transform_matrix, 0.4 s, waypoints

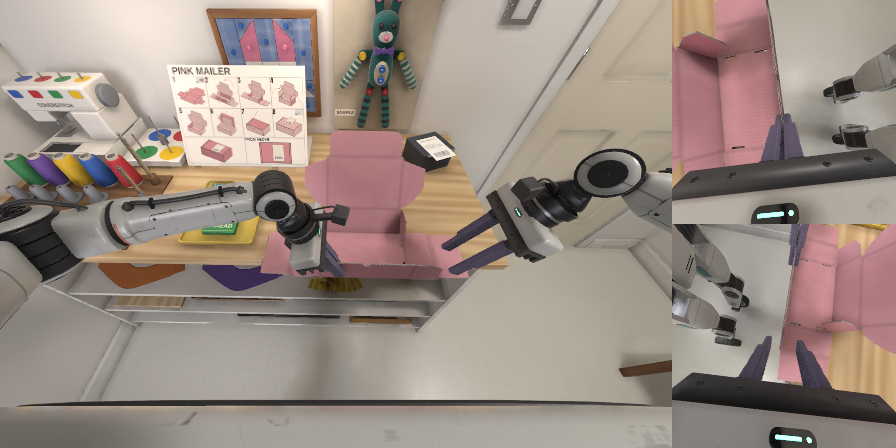R 403 -245 107, 1 46 -89, 100 -1 1, 46. L 404 -6 47, -1 -38 -92, -100 2 0, 3. Base. Head 0 52. Camera 145 0 551, 61 0 -79, 0 -100 0
right matrix: 0.001 1.000 0.010 0.403 0.886 -0.005 0.465 -0.245 0.465 0.008 -0.885 0.107; gripper: 0.046
left matrix: -0.020 -1.000 -0.006 0.404 -0.924 0.021 -0.383 -0.006 0.383 -0.003 -0.924 0.047; gripper: 0.003
base: 0.000 0.000 0.000
head: 0.000 0.909

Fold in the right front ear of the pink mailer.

right matrix: 0.000 1.000 0.000 0.349 0.950 0.000 0.313 -0.226 0.313 0.000 -0.950 0.059
left matrix: -0.018 -1.000 -0.006 0.404 -0.926 0.019 -0.377 -0.005 0.377 -0.001 -0.926 0.047; gripper: 0.000
